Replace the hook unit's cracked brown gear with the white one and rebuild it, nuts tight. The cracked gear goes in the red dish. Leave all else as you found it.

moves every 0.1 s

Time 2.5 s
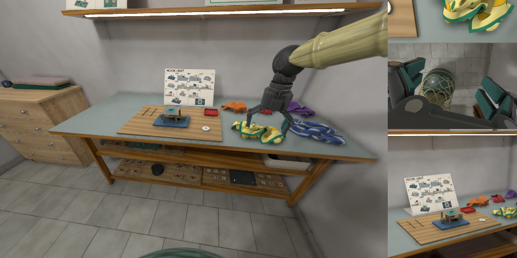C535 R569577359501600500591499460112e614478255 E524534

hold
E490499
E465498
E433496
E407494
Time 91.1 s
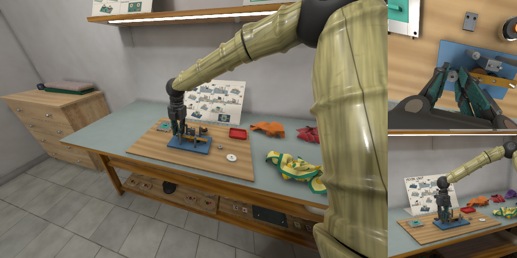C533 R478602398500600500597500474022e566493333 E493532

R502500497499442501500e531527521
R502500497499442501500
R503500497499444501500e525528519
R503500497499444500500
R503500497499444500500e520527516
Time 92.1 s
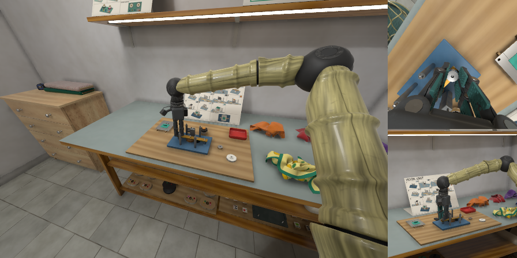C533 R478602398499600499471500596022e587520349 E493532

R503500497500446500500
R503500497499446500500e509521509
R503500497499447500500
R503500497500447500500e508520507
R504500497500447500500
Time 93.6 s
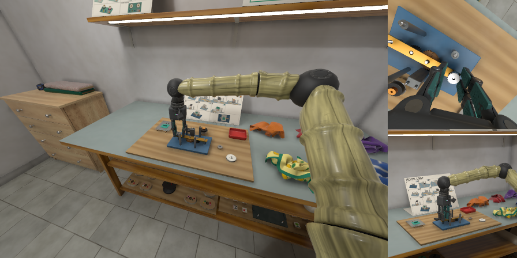C532 R479602397499600499400499503033e592532355 E493532

R500499500500553498500
R500499500500554498500e493481492
R500499500500553499500
R500500500500553499500e492481492
R500499500499553499500
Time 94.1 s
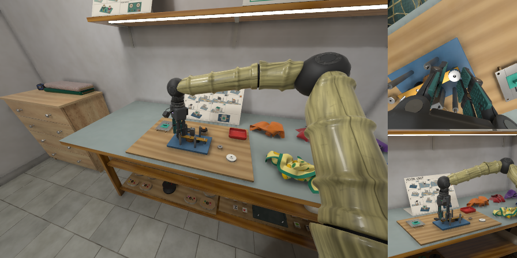C532 R479602397499600499459501591032e588522351 E493532

R500499499499553499500e490478490
R500499500500554499500
R500500500500555498500e487477488
R499499499499556498500
R499499500500556499500e484477486
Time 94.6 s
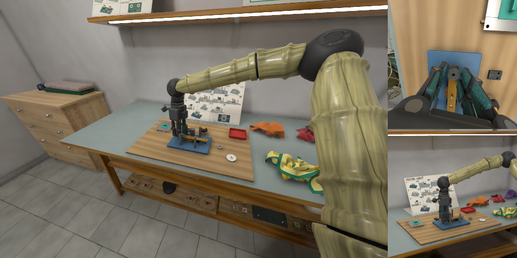C533 R479602397500600498558501582032e581509344 E493532

R499499500500556499500
R500500500500555499500e480476484
R499500500500556499500
R499500500500557499500e475475482
R499499500500557499500
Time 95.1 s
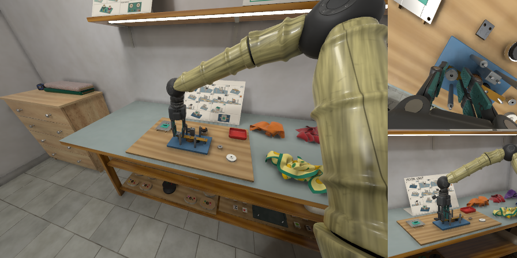C532 R479602398500600499599500488032e570496335 E493532

R500499501500558499500e469476479
R499499501501559499500e467477478
R499500500501558499500
R500500500500558499500e461481477
R499500501500558500500
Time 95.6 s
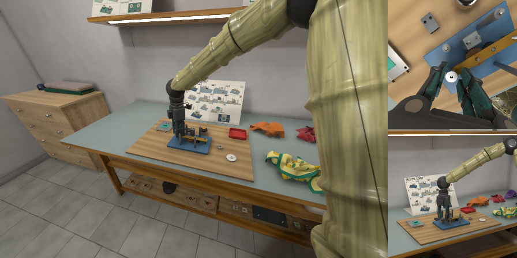C532 R479602398500600500532499405032e550483323 E493532

R499500501501558500500e458486476
R499500500501557499500
R499499500501540499500
R500499500501516500500e489498494
hold
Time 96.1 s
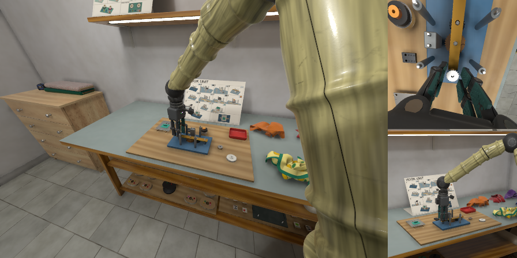C532 R479602398501600501453501412032e533478313 E493532

R501501500
R499500500500499500487
R499500499499482500500
R500500499499458500500e532507518
R501500500499445500494
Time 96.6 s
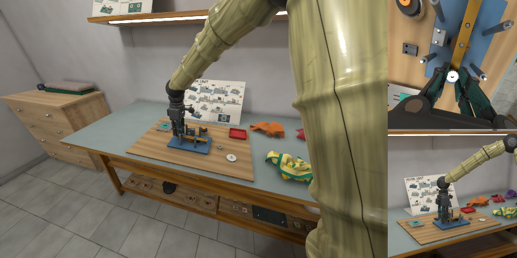C532 R479602398500600500472501404023e540480317 E493532

R501500499500442500500e544515525
R501500499500441501500
R501500499499441501500e542521525
R501500498499441501500
R501500498499441501500e538525524
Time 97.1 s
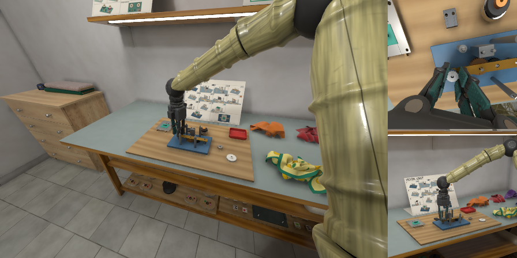C533 R478602398500600500580500440022e561489329 E493532

R501500498499442501500
R502500498499442501500e532528523
R502500497499442501500
R502500497499443501500e526528519
R502500497499444501500
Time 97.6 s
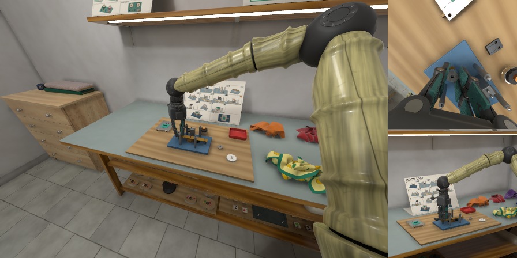C533 R478602398499600500590501544022e577503340 E493532

R502500497499444501500e521527517
R502500497499444500500
R502500497499444500500e516526514
R502500497499445501500
R503500497499446501500e514524511
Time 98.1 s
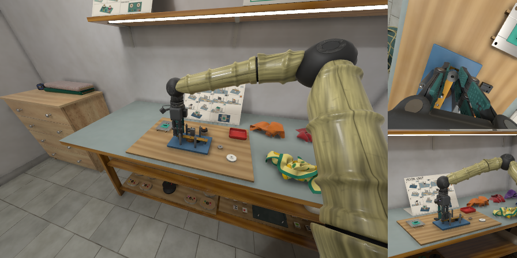C533 R478602398499600499515501599022e586516348 E493532

R503500497500446500500
R503500497500447500500e510522510
R503500497499447500500
R503500497499446500500e508521509
R503500497500446500500
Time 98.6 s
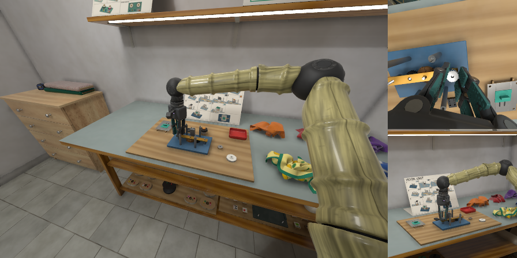C533 R478602398499600499418500557022e590528353 E493532

R503500497499447501500e507519507
R503500497499446500500e506519507
R503500497499447500500
R503500497500448500500e505518506
R503500497500457500500
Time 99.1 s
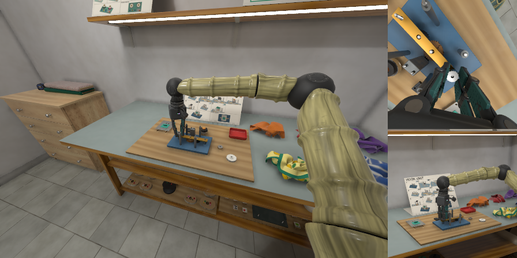C533 R478602398499600499404499470022e593537357 E493532

R503500497499477500500
R503500497499501499510
R503500497498527499500e499493498
R502500498498544499500
R499499500499551499500e496485495
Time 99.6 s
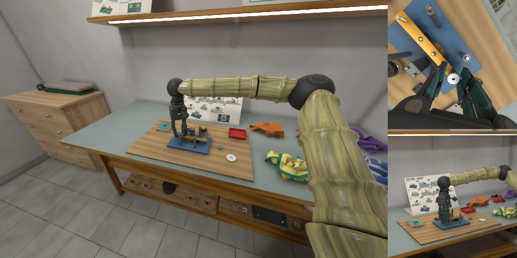C532 R479602397499600499405499469033e592536356 E493532

R499499500500553498500
R500500500500553498500e495483493
R500500499500553499500
R500499500500553499500e495482492
R500498499500553499500
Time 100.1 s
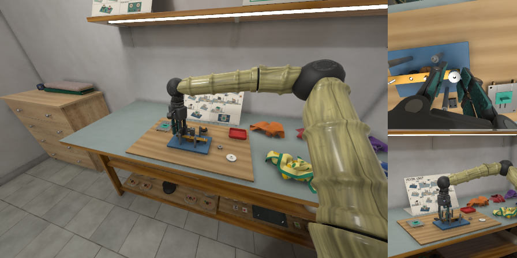C532 R479602397499600499429501571032e590526353 E493532

R499500500500553499500e493481492
R500499500499553499500
R500499500499552499500e490480490
R500499499500553499500
R499500499500554498500e488478488
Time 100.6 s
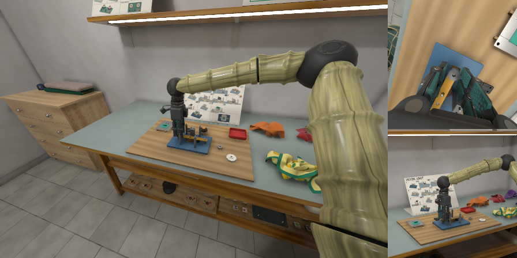C532 R479602397499600498523502597032e585514347 E493532

R499499500500554499500
R500500501500554499500e485477487
R500499500500555499500
R499499500500556499500e480475485
R499499500500556499500
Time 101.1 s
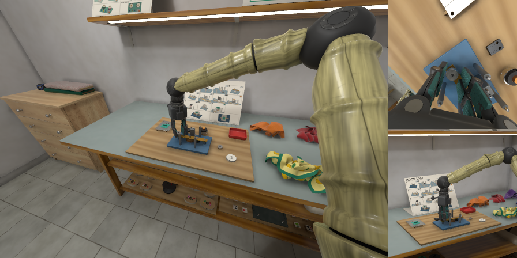C532 R479602398500600499596501529032e576502339 E493532

R499500500500558499500e475475482
R499500500500558499500
R499500501500558499500e469476479
R499499501500558499500
R500499500500558499500e465479477
